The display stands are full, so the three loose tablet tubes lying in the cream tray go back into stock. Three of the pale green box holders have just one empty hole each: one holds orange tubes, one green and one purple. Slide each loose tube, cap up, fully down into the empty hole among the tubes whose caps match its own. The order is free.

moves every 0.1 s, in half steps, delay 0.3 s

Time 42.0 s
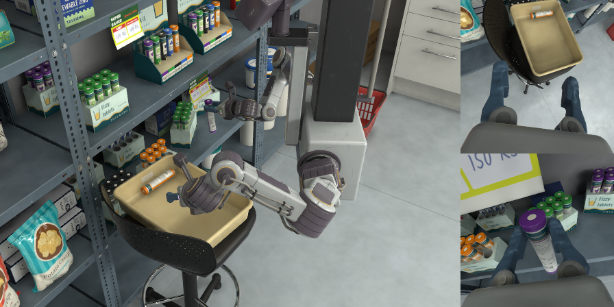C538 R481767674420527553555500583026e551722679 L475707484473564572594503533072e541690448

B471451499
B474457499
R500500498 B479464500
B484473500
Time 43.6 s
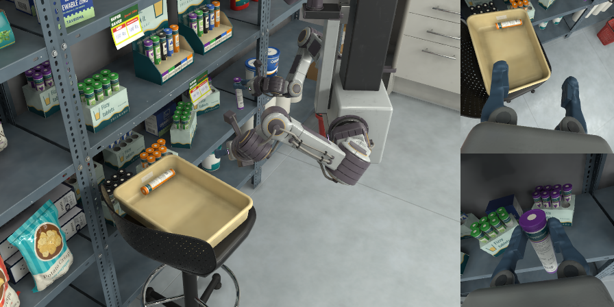C538 R507767713420527553555500583026e579723720 L501707523473564572594503533072e568691489

R460506609515490526500
R458506611515490528500
R458504609517490527500
R455504604517492527500
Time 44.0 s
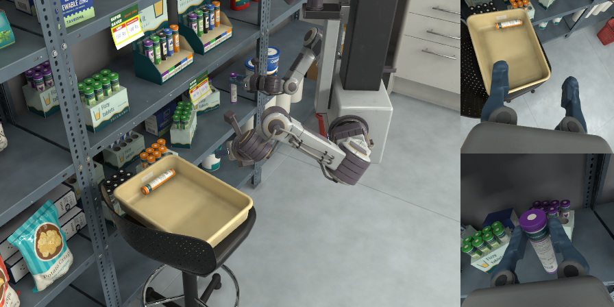C538 R500768728415512552552500585026e585724721 L501707523473564572594503533072e568691489

R453506592515494526500
R452514570513496524500
R454524546511498520500
R467528521
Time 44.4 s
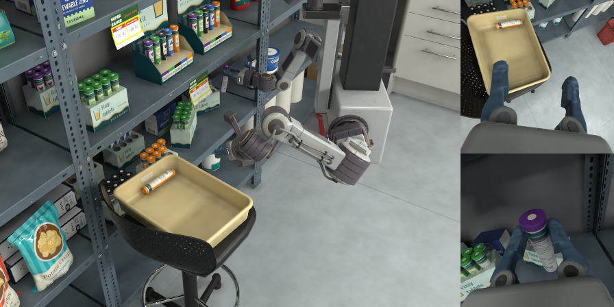C538 R494768744412495548548500588026e575723720 L501707523473564572594503533072e568691489

R484528507502500506500
R500524500
R506520498498500500500
R496516504494502488500
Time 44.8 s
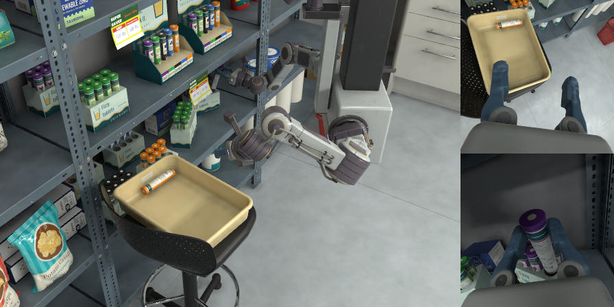C538 R486773752413483545546500589026e562735713 L501707523473564572594503533072e568691489

R482514511487502476500
R473518517485500466500
R471520517483500467500
R480516513487500476500
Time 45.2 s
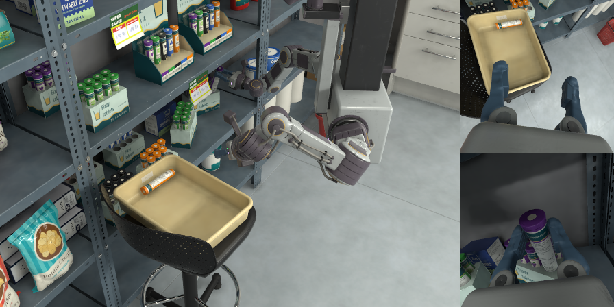C538 R485776752412488546546501589026e562734713 L501707523473564572594503533072e568691489

hold
hold
hold
hold
